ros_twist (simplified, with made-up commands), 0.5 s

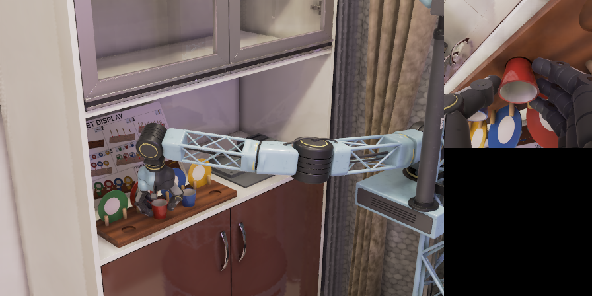R 541 758 67, 28 -22 -93, 67 74 3, 46, tips 0 -35 176, 30 27 177, 0 34 178, -30 29 178. Camera -949 1700 970, 72 -58 -37, -63 -77 -1

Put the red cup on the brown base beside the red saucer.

twist: {linear: {x: 0.000, y: 0.000, z: -0.007}, angular: {x: -0.01, y: -0.01, z: 0.00}}
gripper: {position: 0.030}
thumb: {thumb_x: 0.000, thumb_y: 0.001, thumb_z: 0.000}
index: {index_x: 0.000, index_y: -0.002, index_z: 0.000}
middle: {middle_x: 0.000, middle_y: 0.000, middle_z: 0.000}
ring: {ring_x: 0.000, ring_y: 0.000, ring_z: -0.001}
